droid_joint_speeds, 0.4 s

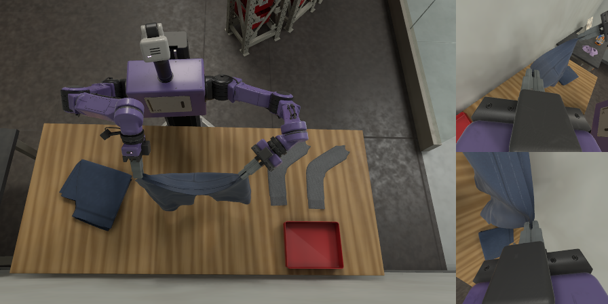R joints 145 14 85 65 -37 -120 5, 527 -58 1335, 64 -5 -77, 77 -6 64, 5. L joints 120 59 107 72 -21 -90 -2, 553 281 1347, 51 -79 -34, -84 -54 0, 3. Torso joints 670. Base. Camera 792 180 2274, -32 6 -94, 7 100 4

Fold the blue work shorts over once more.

[0.02, 0.00, -0.01, 0.01, 0.06, -0.04, 0.02, 0.96, 0.09, 0.14, -0.07, 0.27, -0.29, 0.23, 0.22, 1.00, 0.000, 0.000, 0.000, 0.000]
